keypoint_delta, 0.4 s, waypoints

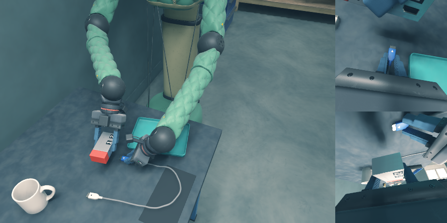R -223 668 530, -15 77 -62, 97 0 -23, 55. L -153 767 547, -65 74 17, 24 -1 97, 19. Camera 784, 0 69 73, 100 0 0

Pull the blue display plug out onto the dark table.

R501501500510499496490499501 L500502500505500517496500482
